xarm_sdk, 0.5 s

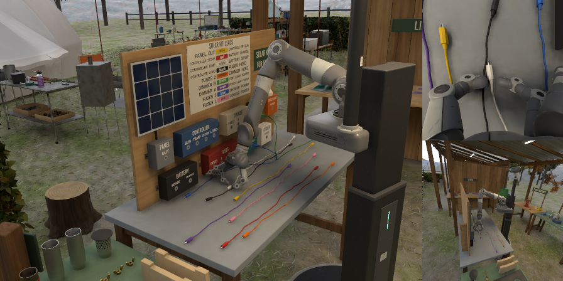R 452 337 11, -2 43 -90, 96 25 10, 18, tips 0 -22 157, 30 124 157, 0 19 159, -30 123 158. Base. Camera -923 1364 851, 78 -53 -33, -57 -82 -4
arm.set_servo_cartesian([452.4, 337.1, 10.6, 173.5, -24.9, 107.1])
arm.set_gripper_position(98)
arm.move_thumb(0.0, -22.1, 157.5)
arm.move_index(30.3, 124.1, 157.3)
arm.move_middle(0.0, 18.8, 159.4)
arm.move_ring(-30.3, 123.1, 158.1)
base.move(0.0, 0.0, 0.0)

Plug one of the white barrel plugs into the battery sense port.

arm.set_servo_cartesian([451.4, 337.3, 6.9, 173.4, -24.9, 107.3])
arm.set_gripper_position(69)
arm.move_thumb(0.0, -18.1, 158.5)
arm.move_index(30.3, 125.1, 156.4)
arm.move_middle(0.0, 14.1, 160.4)
arm.move_ring(-30.3, 125.1, 157.1)
